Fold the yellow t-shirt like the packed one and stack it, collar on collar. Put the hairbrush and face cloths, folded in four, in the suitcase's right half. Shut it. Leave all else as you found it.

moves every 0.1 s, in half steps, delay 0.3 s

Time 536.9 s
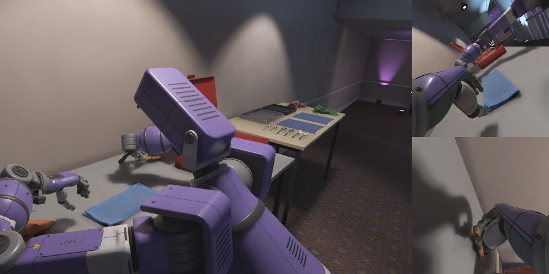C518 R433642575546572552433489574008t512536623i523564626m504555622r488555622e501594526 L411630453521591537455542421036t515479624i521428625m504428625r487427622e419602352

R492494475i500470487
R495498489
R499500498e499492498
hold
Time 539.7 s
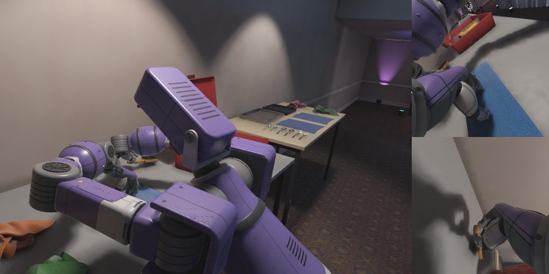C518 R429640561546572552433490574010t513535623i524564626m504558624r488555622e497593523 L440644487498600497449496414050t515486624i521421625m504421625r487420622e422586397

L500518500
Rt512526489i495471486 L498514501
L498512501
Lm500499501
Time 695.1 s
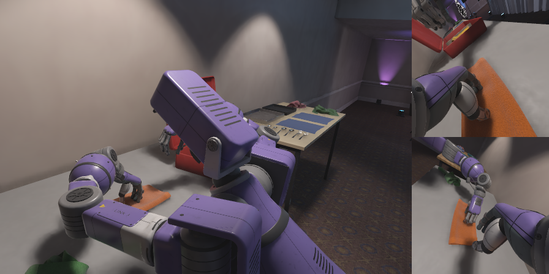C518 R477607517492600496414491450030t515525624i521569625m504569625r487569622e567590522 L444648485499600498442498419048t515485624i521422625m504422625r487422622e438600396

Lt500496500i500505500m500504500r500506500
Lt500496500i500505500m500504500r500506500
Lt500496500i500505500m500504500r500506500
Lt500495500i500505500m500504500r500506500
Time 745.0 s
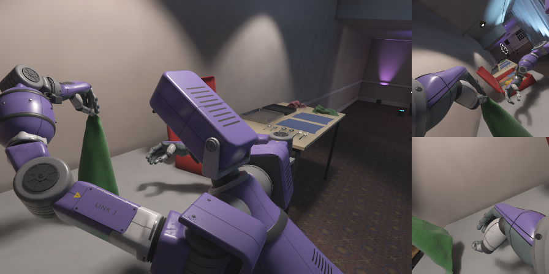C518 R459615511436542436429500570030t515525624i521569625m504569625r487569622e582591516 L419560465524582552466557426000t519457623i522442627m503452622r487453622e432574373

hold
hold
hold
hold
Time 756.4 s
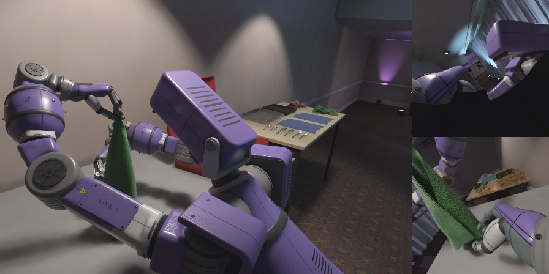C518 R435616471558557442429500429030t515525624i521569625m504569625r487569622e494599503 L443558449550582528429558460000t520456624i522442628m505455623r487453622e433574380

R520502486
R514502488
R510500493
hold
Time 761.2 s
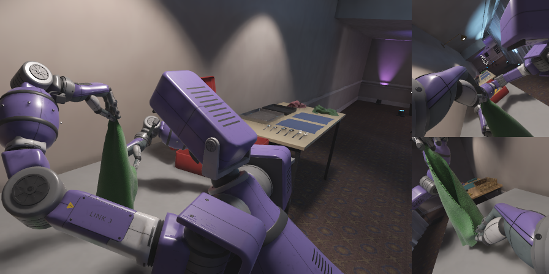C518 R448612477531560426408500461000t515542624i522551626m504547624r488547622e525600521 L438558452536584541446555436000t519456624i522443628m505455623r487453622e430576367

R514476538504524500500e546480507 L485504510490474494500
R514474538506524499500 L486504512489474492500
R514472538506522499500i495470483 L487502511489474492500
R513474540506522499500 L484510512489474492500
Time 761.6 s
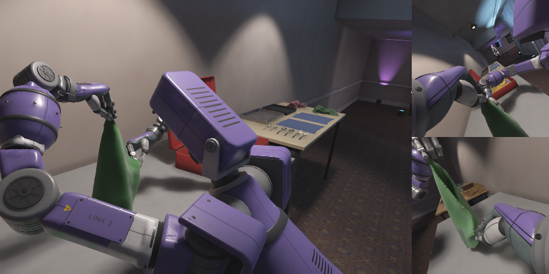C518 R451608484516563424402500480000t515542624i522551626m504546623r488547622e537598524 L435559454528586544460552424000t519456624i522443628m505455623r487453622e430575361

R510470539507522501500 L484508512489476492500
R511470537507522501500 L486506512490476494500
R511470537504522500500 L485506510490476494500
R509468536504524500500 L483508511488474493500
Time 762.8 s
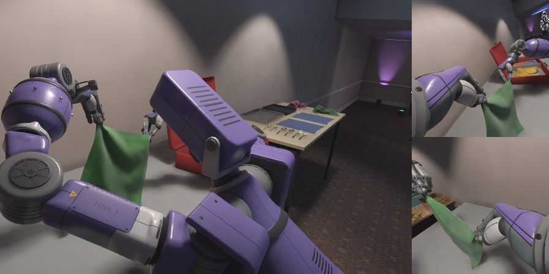C518 R455589505481573434404500528000t515543624i522551626m504545623r488547622e554589524 L426564460523590536517533407000t519456624i522443628m505456622r487453622e433566358

R496474515505514497500 L487508509494476483500
R498476514505512497500 L488508508494476483500
R498474514505512497500 L487508506496476482500e506486499
R498474514505514497500 L487510506497476484500e506484499
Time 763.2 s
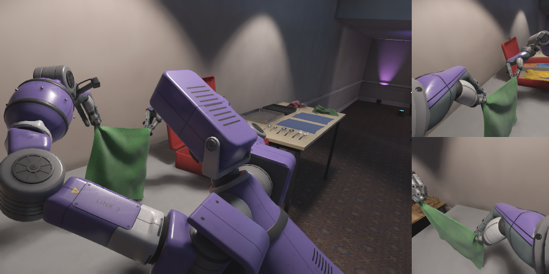C518 R454584509475575439408501538000t515543624i522551626m504545623r488547622e553587524 L423566462528589537536526411000t518456624i522443628m505456622r487453622e433564358

R497474513505514497500 L487510506495476485500
R496474511505514497500 L490510507495476485500
R495478509505514497500e492480497 L490508507495476485500
R495476509506514499500 L489510505495476485500
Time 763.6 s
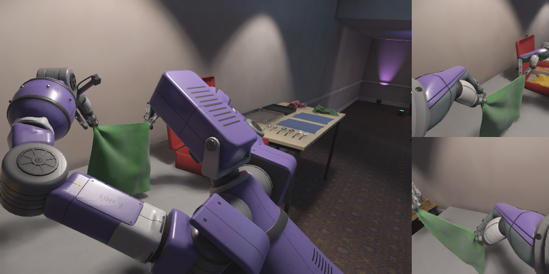C518 R454579513471578444412501547000t515543624i522551626m504544623r488547622e551585524 L420568464532586539554517418000t518456624i522443628m505456622r487453622e435562358

R495478507504512500500 L489510505495478485500
R494482505504512498500 L491508504497480486500e496506511
R495486504504510498500 L494506505497484488500
R496490502504506498500 L495506503498490492500
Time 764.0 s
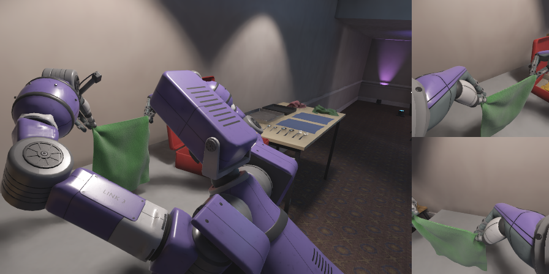C518 R453574515467581451417500555000t515543624i522551626m504544622r488547622e549581523 L418570465535584542569507428000t518456624i522443628m505456622r487453622e436559359

R498494501 L498502501498494496500
hold
hold
hold
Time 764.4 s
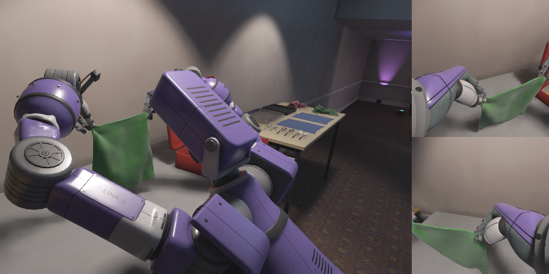C518 R452571516466582454420500560000t515543624i522551626m504544622r488547622e547579523 L417571466537582544576501435000t518456624i522443628m505456622r487453622e435560361

hold
hold
hold
hold
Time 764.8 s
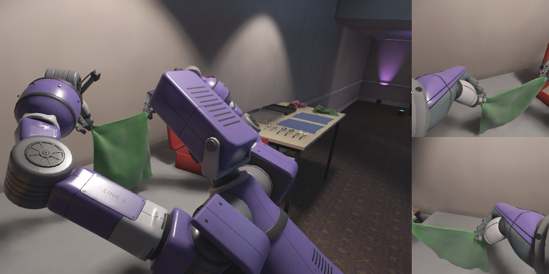C518 R452571516466582454420500560000t515543624i522551626m504544622r488547622e547579523 L417571466537582544577500436000t518456624i522443628m505456622r487453622e435560361

hold
hold
hold
hold
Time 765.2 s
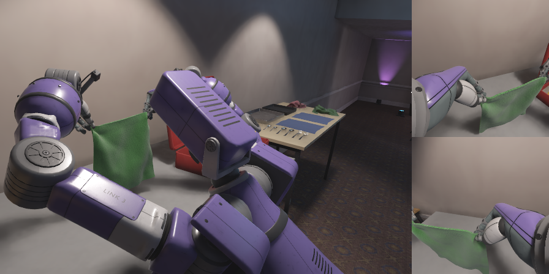C518 R452571516466582454420500560000t515543624i522551626m504544622r488547622e547579523 L417571466537582544577500436000t518456624i522443628m505456622r487453622e435560361

hold
hold
hold
hold
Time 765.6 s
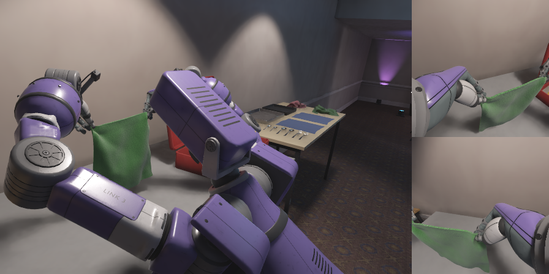C518 R452571516466582454420500560000t515543624i522551626m504544622r488547622e547579523 L417571466537582544577500436000t518456624i522443628m505456622r487453622e435560361

hold
hold
hold
hold
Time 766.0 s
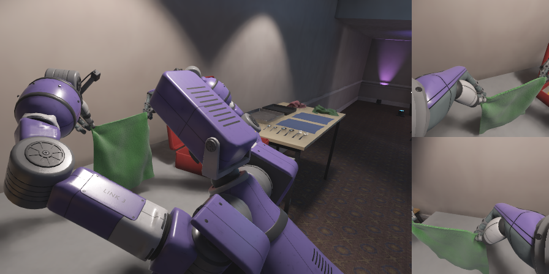C518 R452571516466582454420500560000t515543624i522551626m504544622r488547622e547579523 L417571466537582544577500436000t518456624i522443628m505456622r487453622e435560361

hold
hold
hold
hold
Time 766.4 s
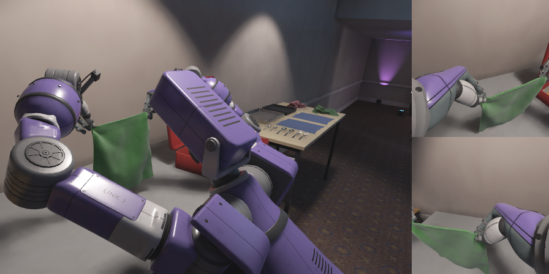C518 R452571516466582454420500560000t515543624i522551626m504544622r488547622e547579523 L417571466537582544577500436000t518456624i522443628m505456622r487453622e435560361

hold
hold
hold
hold
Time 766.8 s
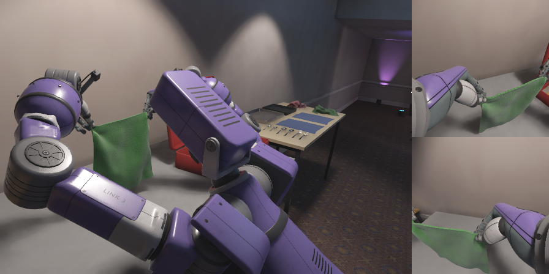C518 R452571516466582454420500560000t515543624i522551626m504544622r488547622e547579523 L417571466537582544577500436000t518456624i522443628m505456622r487453622e435560361

hold
R495506504 L496508502501500502500
R493514508502500504500 L492514506504500503500
R487524511504500507500 L487524509504500505500
R487528511505502506500 L485528510505500506500
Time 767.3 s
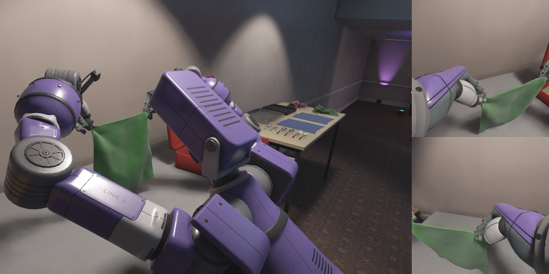C518 R452571516466582454420500560000t515543624i522551626m504544622r488547622e547579523 L417571466536582544577500436000t518456624i522443628m505456622r487453622e435560361

R487532509505502506500 L487532509504500509500
R488534508505500506500 L487534506504500507500
R491536509503500505500 L490534507
R492536506 L492536506503500501500
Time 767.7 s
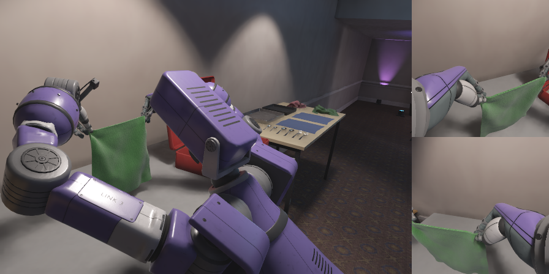C518 R449576518462582457420495560000t515543624i522551626m504544622r488547622e548582523 L414576468533582547577505436000t518456624i522443628m505456622r487453622e434563361

R496536502 L496536502e496512491
R503532496 L503534496
R515528490 L513526489
R524522486 L523522484
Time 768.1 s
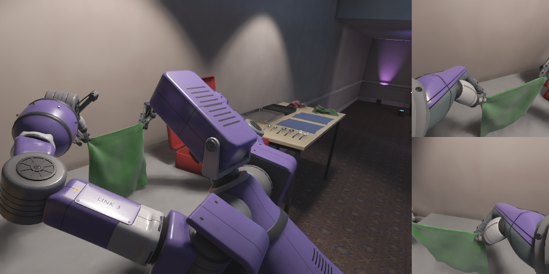C518 R447584519460581458420492560000t515543624i522551626m504544622r488547622e551585524 L412583470531582548576509436000t518456624i522443628m505456622r487453622e433567360

R527518482 L527516482
R527516482 L527518482
R527516482 L526518480
R526516480 L528516480
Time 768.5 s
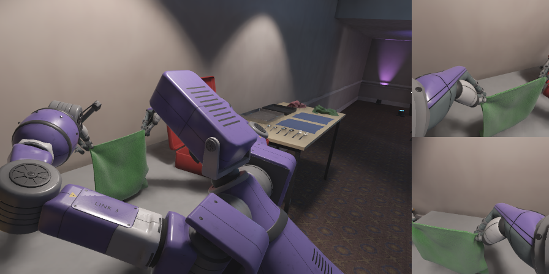C518 R450589517460581458421492560000t515543624i522551626m504544622r488547622e556587524 L415589467531582549576509436000t518456624i522443628m505456622r487453622e432568356

R528518480 L528518480e505494478
R527518482 L525520483
R525522483 L525520483
R523524484 L525524483
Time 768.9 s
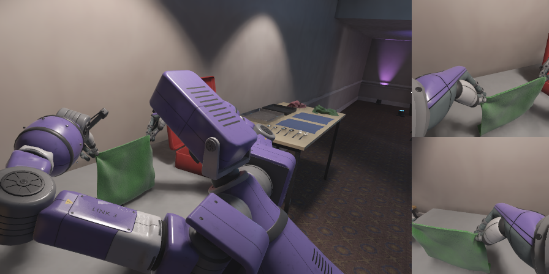C518 R456593513459581458421491560000t515543624i522551626m504544622r488547622e562588523 L421593463531582549576509436000t518456624i522443628m505456622r487453622e432569350

R523526484 L523526484
R523526484 L522526485
R522526485 L522526485
R522526485 L522526485
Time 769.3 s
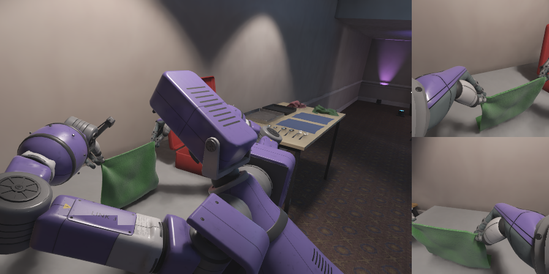C518 R461597509460581458421491560000t515543624i522551626m504544622r488547622e569590521 L427597460531582549576509436000t518456624i522443628m505456622r487453622e433569346

R522526485 L520526486
R520526486 L522528485
R522528487 L522528485
R522526487 L522526485
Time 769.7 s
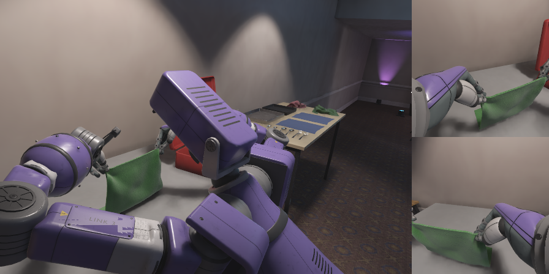C518 R466603506460581458421491560000t515543624i522551626m504544622r488547622e576591519 L431603456531582549576509436000t518456624i522443628m505456622r487453622e433571342

R522526485 L522526485
R522526485 L522526485e503504487
R522526485 L522526485
R522526485e525508488 L522526485
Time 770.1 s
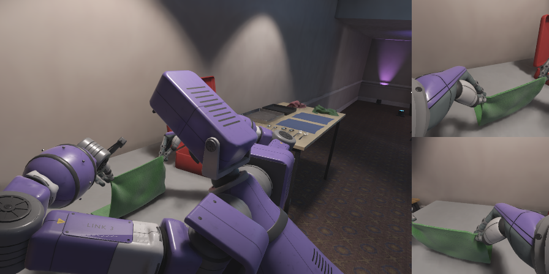C518 R470609503460581458421492560000t515543624i522551626m504544622r488547622e582591516 L436608453531582549576509436000t518456624i522443628m505456622r487453622e433574339

R522526485 L522528485
R522524485 L522526485
R522524487 L522524485
R520524486 L520522486
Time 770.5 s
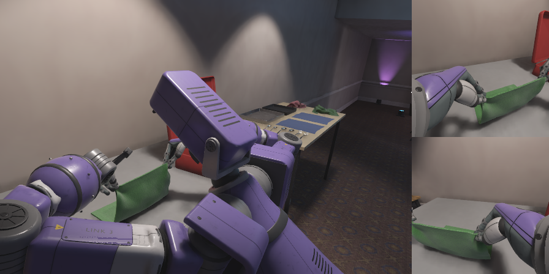C518 R475614500460581458421492560000t515543624i522551626m504544622r488547622e587591513 L440614450531582549576509436000t518456624i522443628m505456622r487453622e433575336

R514518488 L514518488
R510512493 L510512493
R505506497
L502502499
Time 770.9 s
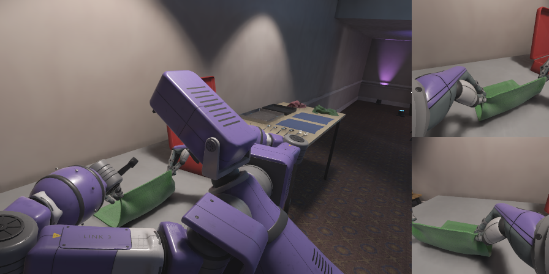C518 R479619497460581458421492560000t515543624i522551626m504544622r488547622e593592510 L444619447531582549576509436000t518456624i522443628m505456622r487453622e433579334

hold
hold
hold
hold
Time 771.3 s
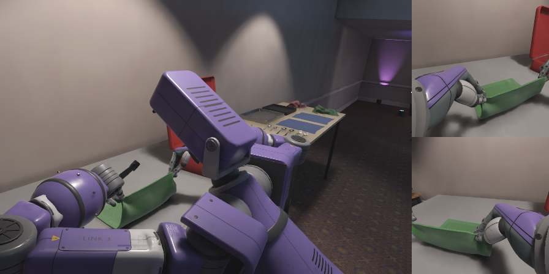C518 R480620496460581458421492560000t515543624i522551626m504544622r488547622e594592509 L445620446531582548576509436000t518456624i522443628m505456622r487453622e433580333

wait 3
R494500505501500497500 L494500505497500499500
R487502511500500496500 L487502511495500498500
R481504516498500492500 L481504516493500495500
R478504520497500490500 L478506518490500494500
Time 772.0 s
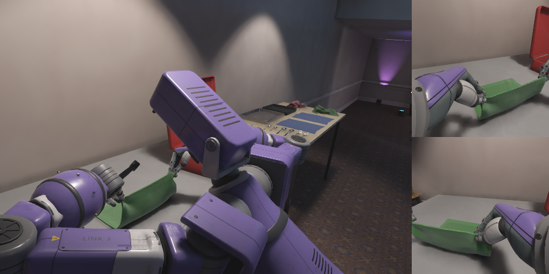C518 R480620496460581458421492560000t515543624i522551626m504544622r488547622e594592509 L445620446531582548576509436000t518456624i522443628m505456622r487453622e433580333

R476506519497500488500 L475506521490500494500
R477508520497500488500 L475506521490500494500e494488529
R477508520498500487500 L476508519490500494500e496486529
R475508521498500487500 L476510519490498494500
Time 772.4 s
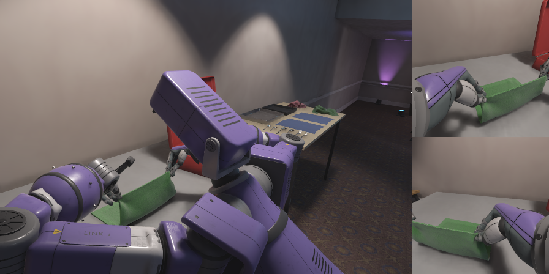C518 R477621499464583457420496560000t515543624i522551626m504544622r488547622e589592512 L442621449534583544576503436000t518456624i522443628m505456622r487453622e432578337

R476512519497500490500 L476512519491498495500
R478512518498500492500 L478512520494500496500
R479516517500500491500 L479514517494500496500
R478516518500500491500 L478516515491500495500
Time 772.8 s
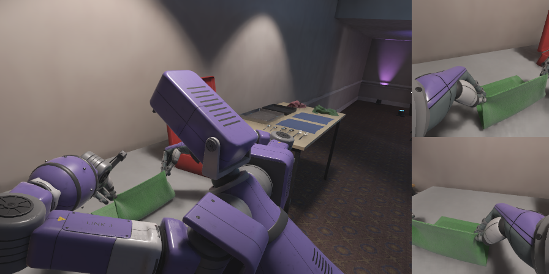C518 R472623503472585455420505560000t515543624i522551626m504544622r488547622e580592517 L437623453538584538577495436000t518456624i522443628m505456622r487453622e431576343

R479518517497500490500 L479518517491500495500
R479518517498500492500 L479520517494500496500
R481520516498500492500 L479520517494500496500
R481520516500500491500 L480520514491500495500
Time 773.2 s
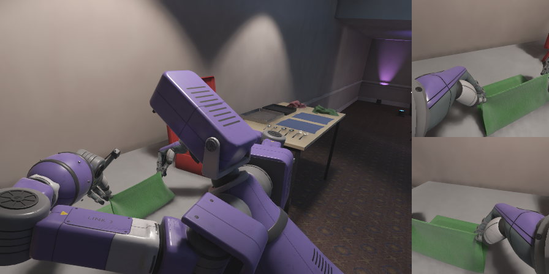C518 R467626507478586454420511559000t515543624i522551626m504544622r488547622e573592520 L432626457541585533576489436000t518456624i522443628m505456622r487453622e430577349

R481522516500500491500 L481522516491500495500
R481522516498500492500 L480522514494500496500e498506528
R481520516497500490500 L482520513493500495500e499506525
R480522514497500488500 L482522513490502494500e499508534
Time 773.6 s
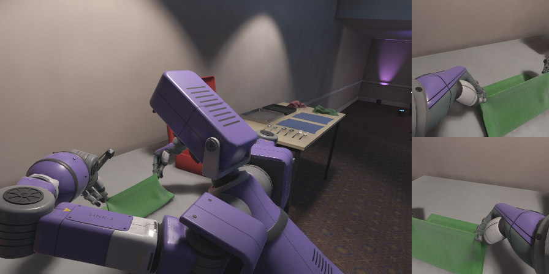C518 R464630510484587453421517559000t515543624i522551626m504544622r488547622e566593522 L428630460544585528575483437000t518456624i522443628m505456622r487453622e429579355

R482524513497500488500 L480524514490502494500
R484524512497500488500 L483524515492500493500
R485524514497500488500 L485524514492500493500
R483524515497498490500 L484524512490500494500
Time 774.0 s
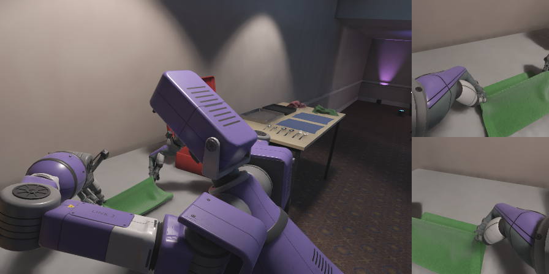C518 R460635514490587451422524558000t515543624i522552626m504544622r488547622e559594523 L425635463547585523574476437000t518456624i522443628m505456622r487453622e429581361

R484524512497498490500e470500502 L484524512491500495500
R487520509497500490500e471498501 L486522512493500495500
R490516507e476500501 L488518508496500495500
R494514505498500496500 L494512505496500497500
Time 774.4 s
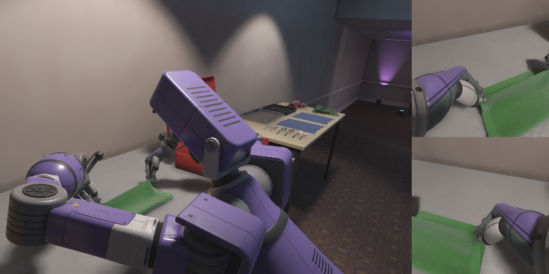C518 R456640516497586448424532557000t515543624i522552626m504544622r488547622e552595524 L421640466552584517572468439000t518456624i522443628m505456622r487453622e429584368

L496506502
R498500501499500498500
hold
hold
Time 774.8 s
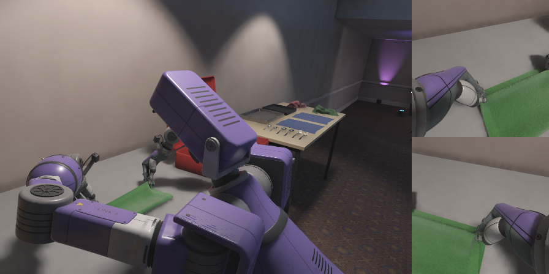C518 R454644518502585447426537556000t515543624i522552626m504544622r488547622e547596524 L419644467555583514571463440000t518456624i522443628m505456622r487453622e429587373

R496500506 L495500503
R494500510 L489500505
R490502512 L488502508499502498500
R492502511 L487502506
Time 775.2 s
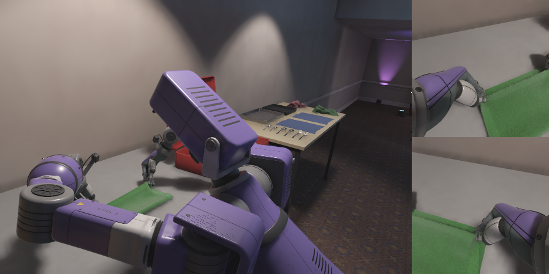C518 R454644518503584447426538556000t515543624i522552626m504544622r488547622e547596524 L419644468554583514571463440000t518456624i522443628m505456622r487453622e429587373

R495500507 L493502504500500500500
hold
hold
hold
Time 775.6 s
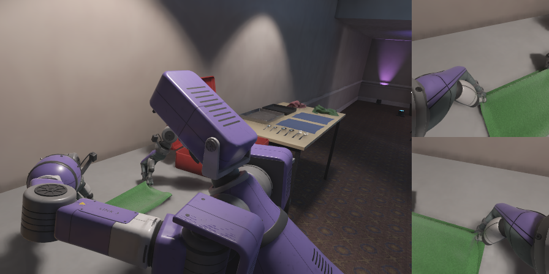C518 R452644520503584446426538556000t515543624i522552626m504544622r488547622e545596524 L417644469555582513570462440000t518456624i522443628m505456622r487453622e430588376

R499500503t507543473i495470484 L497500499t504458472
R500500504t505532482i496479489m500499498r499504500 Lt502469482i497526488m500500498r500496500
Rt501507496i498498497m500511502r499511500 Lt498494496i498506497m499489502r500488501
Rt500488500i499511499m500515502r500515501 Lt497513500i499495497m499485502r500485500
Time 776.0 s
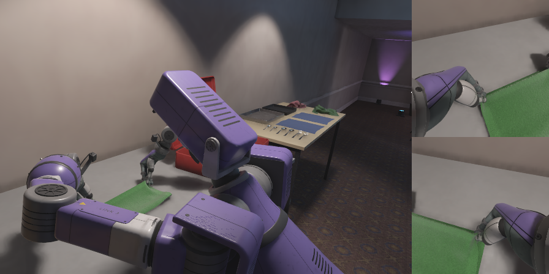C518 R452644520503584447426538556000t515543624i522552626m504544622r488547622e544596524 L416644469555583513571463440000t518456624i522443628m505456622r487453622e430588376

Rt500484501i499514500m500518503r501510500 Lt497517501i499494498m499482504
Rt499482501i498508498m500518503r500508500 Lt495519502i500494498m500482504r500493499
Rt499491501i499504500m500509502r500504499 Lt498508501i500496500m500491502
Rt500498500m500502500r500504500 L498498501m500498500r500498500
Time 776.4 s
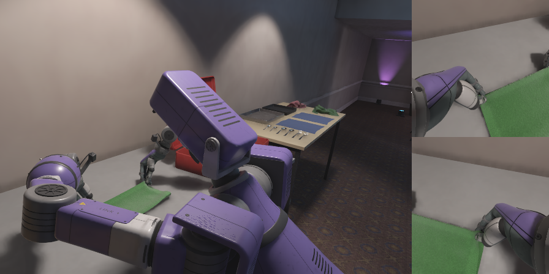C518 R452644521503585447426538556003t516540623i522560626m504555623r487559622e544596524 L416644469555583513571463440003t518460623i521440626m504445623r487440622e430589376

R498496505503498501500t500497501i500503501m500503500r500506500 L494496501499500503500t500503500i500496501m500497500r500494500
R497492513506498504500t500497500i500503500 L489492501501502506500i500496500
R499484516511498504500m500502500 L487484497501504511500m500497500
R501480515513498505500 L487478495503506514500
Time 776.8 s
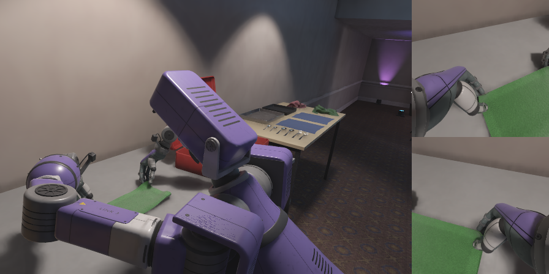C518 R452644521503585447426538556024t515527624i521566626m504567625r488565622e544596524 L416644469555583513571463440024t514473625i521434625m504434625r487435621e430589376

R502476513517496507500 L488476495504512518500
R503476510517496507500 L493476495504514518500
R503480505512498505500 L496480495503512514500
R504486503508500503500 L498486496503508510500
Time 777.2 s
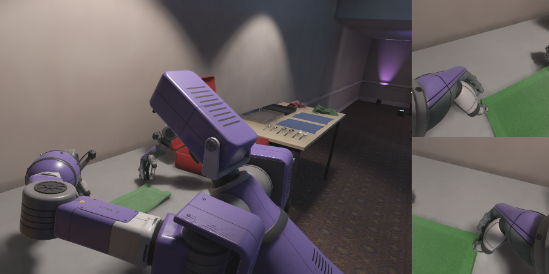C518 R452641525501589454424530558030t515524624i521569625m504569625r488570622e545595524 L413641468548587512572470437030t514476625i521431625m504430625r487430621e430587375

R503494501 L499494498
hold
hold
R502494499503494501500 L504496503501508502500t501503500i500497500m500498500r500498500
